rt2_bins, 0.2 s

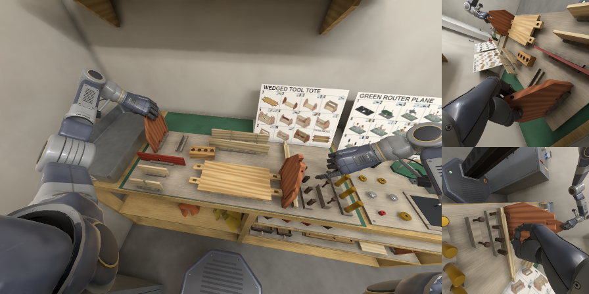R 477 -348 155, 48 10 -87, -47 87 -16, 0, tips 33 78 94, 29 110 121, 5 40 64, -10 37 59, -22 38 54. L 625 428 186, 47 -1 -88, 11 99 5, 14, tips 15 -31 124, 21 -62 125, 4 -60 125, -13 -57 122, -28 -62 110. Base. Head 9 49. Camera 111 12 624, 65 10 -75, 15 -99 0

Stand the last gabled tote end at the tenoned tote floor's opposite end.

0 128 128 128 128 128 128 255 128 128 128 128 128 128 128 128 128 128 128 128 128 128 128 128 128 128 128 128 128 224 128 128 128 128 128 128 128 130 128 128 126 128 128 131 128 128 128 128 128 128
